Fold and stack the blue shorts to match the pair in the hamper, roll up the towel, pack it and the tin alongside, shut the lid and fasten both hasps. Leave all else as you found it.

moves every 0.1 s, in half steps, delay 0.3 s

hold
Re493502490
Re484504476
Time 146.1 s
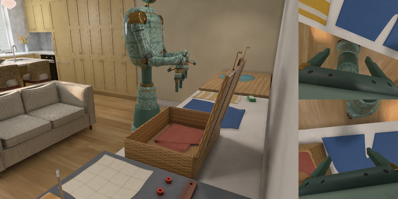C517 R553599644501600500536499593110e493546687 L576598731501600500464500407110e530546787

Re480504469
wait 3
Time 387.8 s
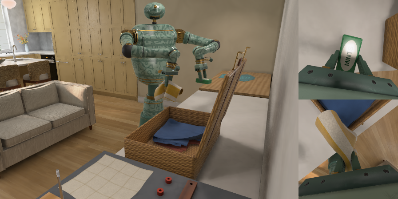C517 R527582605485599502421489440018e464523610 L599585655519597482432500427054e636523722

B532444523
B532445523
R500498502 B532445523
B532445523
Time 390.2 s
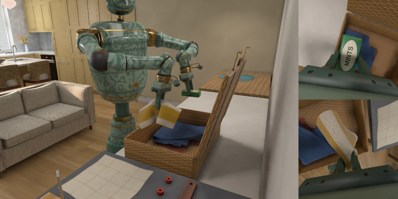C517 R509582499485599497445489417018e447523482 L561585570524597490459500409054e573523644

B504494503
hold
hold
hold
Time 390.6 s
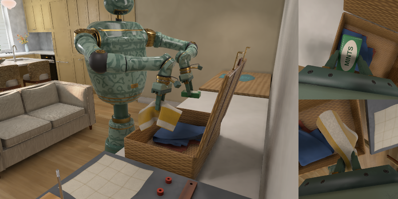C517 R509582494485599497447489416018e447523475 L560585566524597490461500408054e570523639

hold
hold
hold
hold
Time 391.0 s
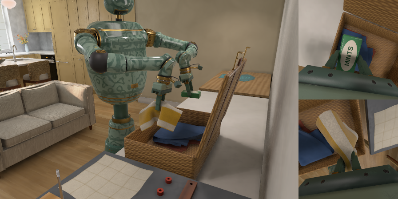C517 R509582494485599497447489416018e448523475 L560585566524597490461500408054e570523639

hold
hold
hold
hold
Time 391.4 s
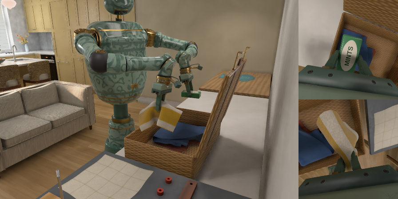C517 R509582494485599497447489416018e448523475 L560585566524597490461500408054e570523639

hold
hold
hold
hold
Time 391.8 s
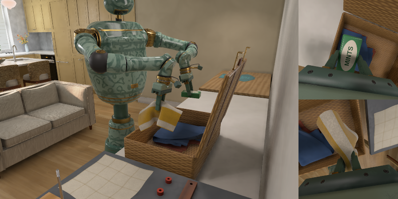C517 R509582494485599497447489416018e448523475 L560585566524597490461500408054e570523639

hold
hold
hold
hold
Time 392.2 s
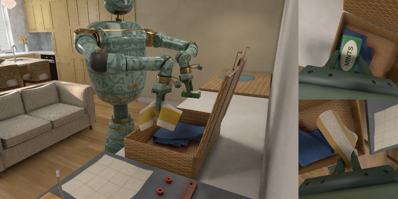C517 R509582494485599497447489416018e448523475 L560585566524597490461500408054e570523639

hold
hold
hold
hold
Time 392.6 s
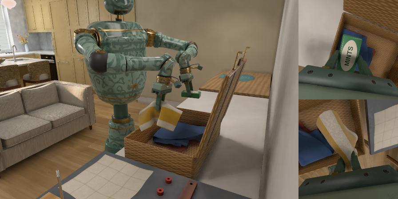C517 R509582494485599497447489416018e448523475 L560585566524597490461500408054e570523639

hold
hold
hold
R500500500 L500500500
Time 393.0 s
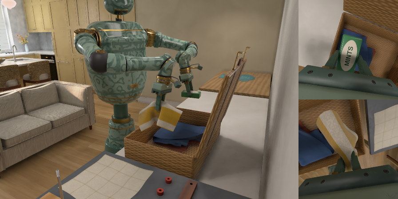C517 R509582494485599497447489416018e448523475 L560585566524597490461500408054e570523639

R500510500e501508498 L500510500e500514500
R499528502e502522494 L497528501e502532501
R497544501e503536493 L497544501e503548499
R500552500e503542493 L500550500e503554499
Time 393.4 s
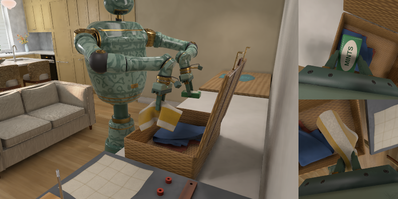C517 R509583494485599497447489416018e448523475 L560585565524597490461500408054e570523639

R500554500e504546495 L502552501e503556499
R499550502e503544493 L500548500e503552499
R500538500e503536493 L500540500e504546500
R500522500e502526490 L498524499e507536499
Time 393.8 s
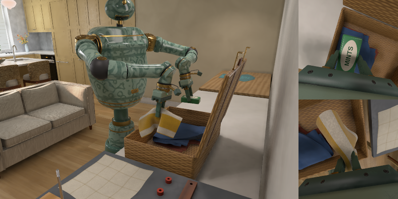C517 R509593494485599497447489416018e448530474 L560595566524597490461500408054e571532639

Re501512492 L497510501e504520500
hold
hold
hold
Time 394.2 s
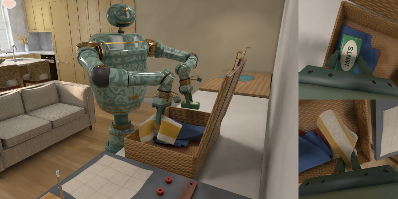C517 R509600494485599497447489416018e449538472 L560603565524597490461500408054e571542639

hold
hold
hold
hold
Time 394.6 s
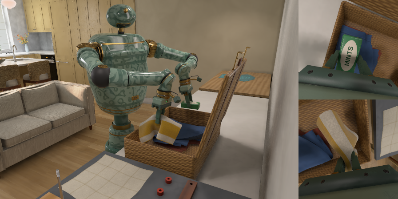C517 R509600494485599497447489416018e449538472 L560602566524597490461500408054e572542639

hold
hold
hold
hold
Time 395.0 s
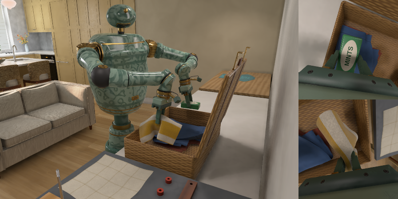C517 R509600494485599497447489416018e449538472 L560602566524597490461500408054e572542639

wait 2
R508514507506498496500
R517528516515498491500
R520534519518498488500
R518534518518496488500
R515534515518496488500
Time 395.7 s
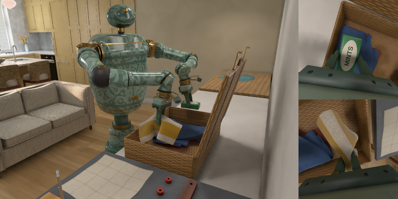C517 R510601495486599498447491416018e449539472 L560602566524597490461500408054e572542639

R514534514518498488500
R511532511515498489500
R507532509512498492500
R504536506507500494500
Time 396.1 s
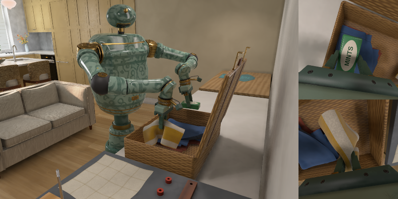C517 R514608499493599511449506414018e447547474 L560602566524597490461500408054e572542639

R502536505504500495500
R501534503504500495500
R501530503
R503528499
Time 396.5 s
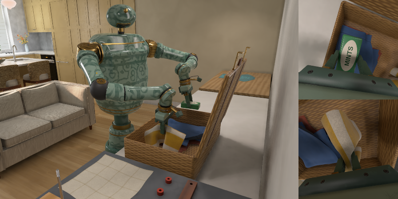C517 R516616500498598519450516415018e445553475 L560602565524597490461500408054e572542639

R503526497499500502500
R502526494498502504500
R501526492497502503500
R500524489497502503500
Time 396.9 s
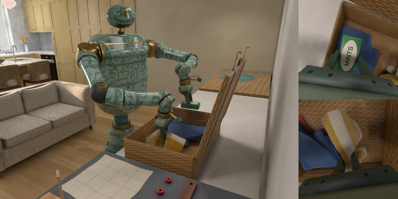C517 R516623500500598521450518415018e445557477 L560602565524597490461500408054e572542639

R502522486
R502522484499500502500
R501520481497500503500
R503518477497502503500
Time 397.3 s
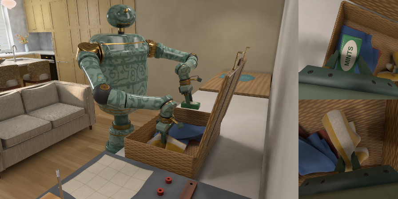C517 R517628499498598519448515416018e447559480 L560602565524597490461500408054e572542639

R504518476497502503500
R504516476
R502512475497502503500
R500506483
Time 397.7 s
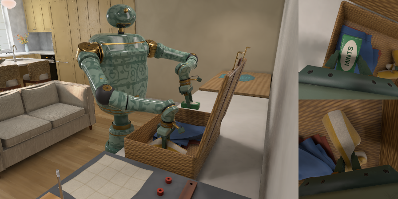C517 R517633494495598518448513416018e449561482 L560602566524597490461500408054e572542639

hold
hold
hold
hold
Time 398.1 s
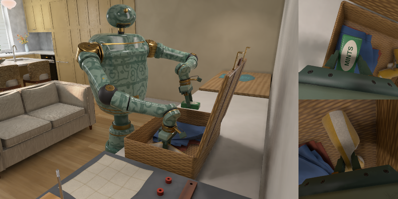C517 R518636490494598516446510416018e452561483 L560602565524597490461500408054e572542639

R498500499
R499504497497498501500
R499506493495498502500
R499508493494496504500
R499508491491496505500
R499508491491496505500
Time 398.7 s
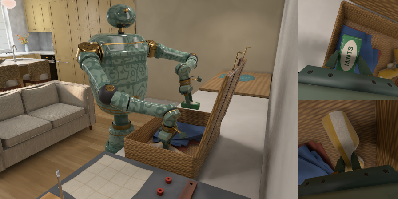C517 R518636489493599515447510416018e452561484 L560602565524597490461500408054e572542639

R499508491492496503500
R497508490492496503500
R497508490491494505500
R498506488489494506500
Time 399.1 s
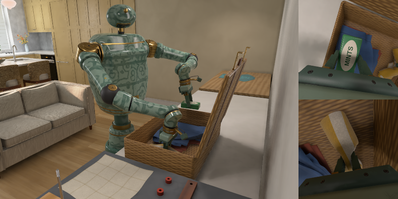C517 R518638488490599510449504414018e454561485 L560602566524597490461500408054e572542639

R498506488489494506500
R498506488489494506500
R496506490489494506500
R496506490486494507500
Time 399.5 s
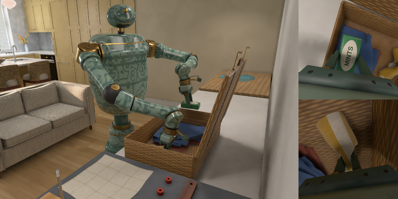C517 R518640485486599504452497413018e457561487 L560602565524597490461500408054e572542639

R495506487484494507500
R496504488484496507500
R495504487484496508500
R495504487484496508500
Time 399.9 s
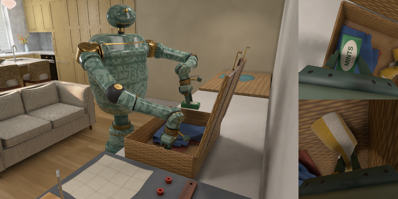C517 R517642483482598495455488411018e459561489 L560602565524597490461500408054e572542639

R495502487484496508500
R495502487484496507500
R494502489484496507500
R494502489484498507500
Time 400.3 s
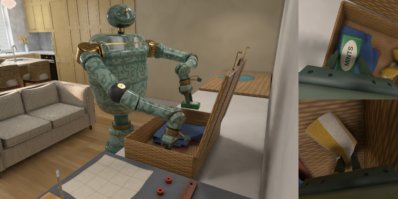C517 R517643480477596484459476412018e462561492 L560602566524597490461500408054e572542639

R494500489484498507500
R494500489486498507500
R494500489486498507500
R494500489486498507500
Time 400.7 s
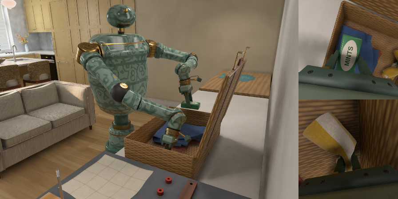C517 R516643478473593473462464415018e464562494 L560602566524597490461500408054e572542639

R493500491485498505500
R493498491485498505500
R493498491487500505500
hold
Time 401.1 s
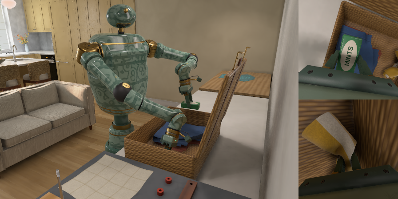C517 R515643475470588464465455418018e466562497 L560602566524597490461500408054e572542639

R499500497
hold
hold
hold
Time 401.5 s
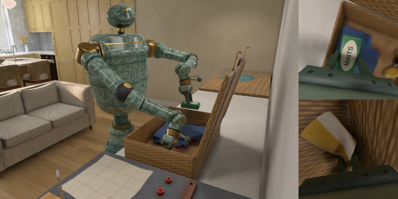C517 R514643474467584457467447422018e467563499 L560602566524597490461500408054e572542639

R498500499497494501500
R497500501497488501500
R497500501499484502500
R498500499499482502500
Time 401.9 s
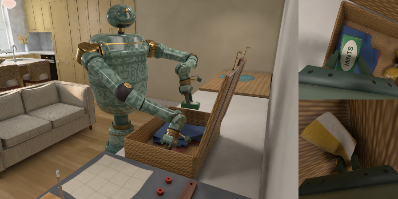C517 R514643474467584457467447422018e467563499 L560602566524597490461500408054e572542639

R498500499497478501500e486494481
R497500501498476499500
R497500501500476500500
R499500502499474502500
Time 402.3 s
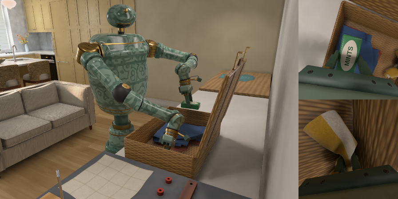C517 R513643474472583453477446419018e465563497 L560602566524597490461500408054e572542639

R498500504499474502500
R498500504497474501500
R499500502497476501500
R499500502499476502500
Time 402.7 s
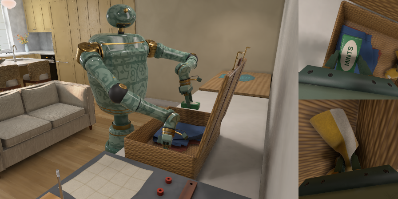C517 R513643474481583447492445417018e462562492 L560603565524597490461500408054e572542639

R499500502500478500500
R499500502500480500500
R499500502500482500500
R501498503499484502500
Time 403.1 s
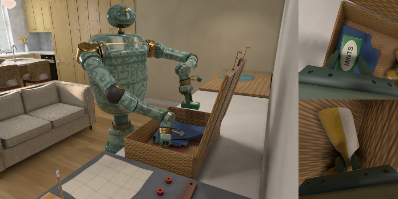C517 R513643475490582444507444417018e459562489 L560602566524597490461500408054e572542639

hold
hold
R498500499
hold
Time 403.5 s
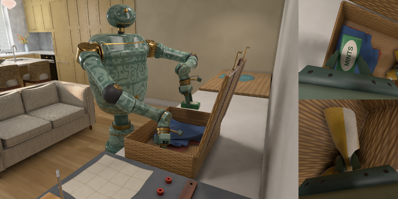C517 R513643475497582443517444419018e456561486 L560602566524597490461500408054e572542639

hold
hold
hold
R498500499
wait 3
R500500500501508498500
R500500500502520496500
R500500500502524496500
R500500500501524498500
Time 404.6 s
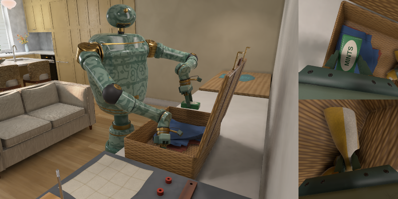C517 R513643475497582443517444419018e456561486 L560602566524597490461500408054e572542639

R502500501501524498500
R502500501502526496500
R500500500500526496500
R499500502500526496500
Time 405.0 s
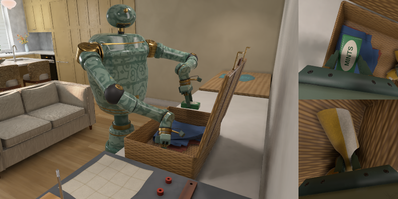C517 R513643475490583445503445417018e458562489 L560602566524597490461500408054e572542639

R499500502502526496500
R501500503502526496500
R499500502502526496500
R499498502502524496500
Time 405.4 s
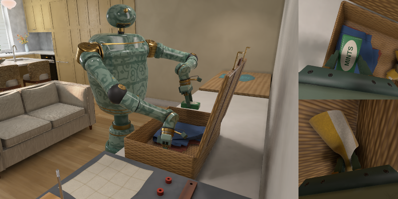C517 R514643475481583448486445418018e461563492 L560602566524597490461500408054e572542639

R499498502500524496500
R501500503500524496500
R500500504500524496500
R500498504500524496500
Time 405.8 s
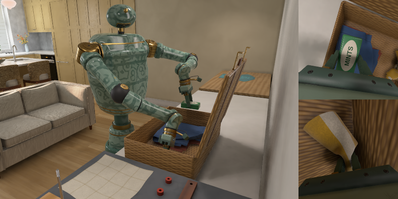C517 R514643475474584453470447421018e464563495 L560602566524597490461500408054e572542639

R500500504500522496500
R499500502500522496500
R498500504500524496500
R500500504500524496500
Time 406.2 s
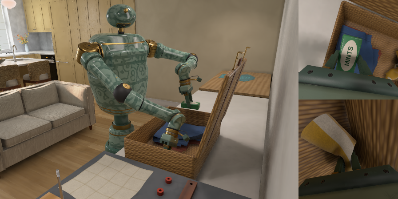C517 R514643476469585458455448427018e466563498 L560602566524597490461500408054e572542639

R500500504498522495500
R502500505498520495500
R502500505498512499500
R502500505499502502500
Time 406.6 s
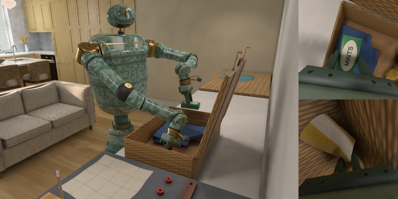C517 R514643476465586464442449436018e469563501 L560602566524597490461500408054e572542639

R504500506
R504500506499496502500
R505500509501496503500
R506500511501496503500
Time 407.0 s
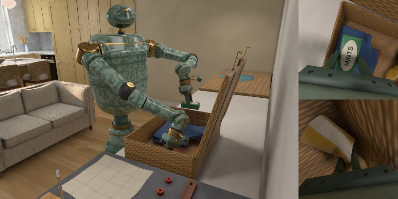C517 R514643477462586466437449442018e471563504 L560602566524597490461500408054e572542639

R506500511499496502500
R506500511499494502500
R508500512
R506500511499496502500
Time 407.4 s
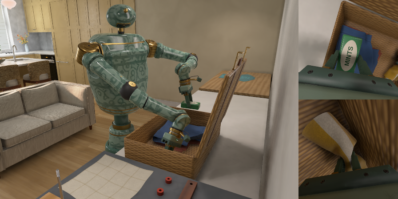C517 R515643479462586465439448440018e473563507 L560602566524597490461500408054e572542639

R503500508
hold
hold
R500498500502500501510
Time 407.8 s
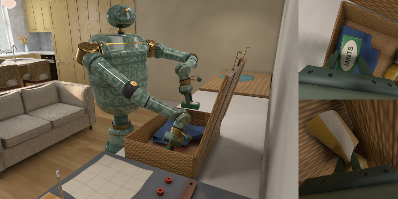C517 R517643481462585463442447438018e474563510 L560602566524597490461500408054e572542639

R499498502503500499506
R499498502503500499509
R498498499503498499500
R499498502503498499511
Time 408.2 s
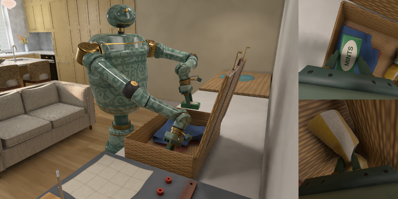C517 R517644482462585463443447437024e475563511 L560602565524597490461500408054e572542639

R499496502501498498500
R499496502501498498509
R500494500503498499500
R500494500503498497503
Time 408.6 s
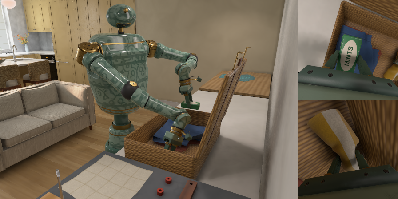C517 R517643482463586465443449436043e473563508 L560602565524597490461500408054e572542639

R501490503503498497500e491490479
R504486506503498497500
R507480509504496495500
R508476512506496496505
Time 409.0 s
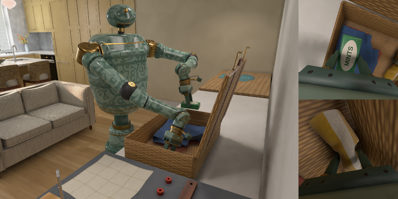C517 R517642482465587465443451434055e472563505 L560602566524597490461500408054e572542639

R509472510506498496500
R508470507506498496500
R503470503506496491500
R499470502507494488500
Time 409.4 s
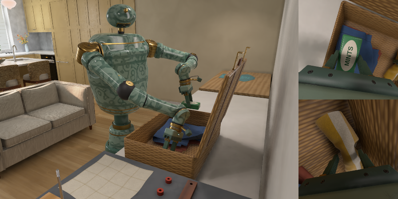C517 R519639484468589467444454431060e470560500 L560603566524597490461500408054e572542639

R495470502511494485500
R493466501511494485500
R489464500509494484500
R487464501509492484500
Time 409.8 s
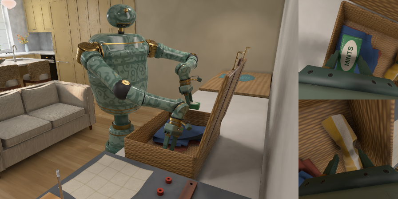C517 R520632485475592470443461428060e465558493 L560603566524597490461500408054e572542639

R481462499511492485500
R482464497510494487500
R488476497
hold
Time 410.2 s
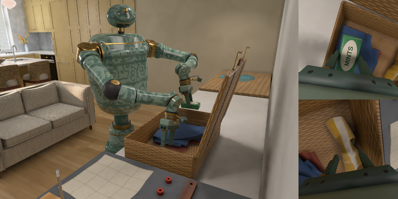C517 R518625485487596475443473422060e456555483 L560603566524597490461500408054e572542639

R500498500
hold
R498498499501500498500 L498498499
R496492500502500496500 L494498493
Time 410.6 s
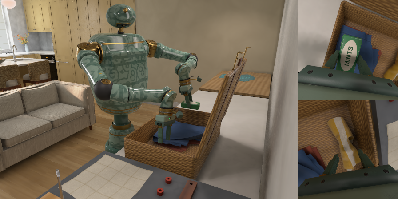C517 R515620485494598479444480420060e449554478 L560602566524597490461500408054e572542639

R493484501502500494496 L491498485
R491476501504500495500 L489498480500502500500
R489474500505500493500 L486498477
R486472498504498491500 L483498474
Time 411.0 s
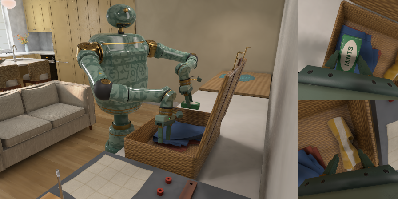C517 R515619485495598480444481420060e448553477 L559602565524597490461500408054e572543638

R481474499504498491495 L482498471500502500500
R478474495506500491500 L479498468
R474474494506500491496 L476498462500502500500
R470478494504500491500 L474500457498502499500
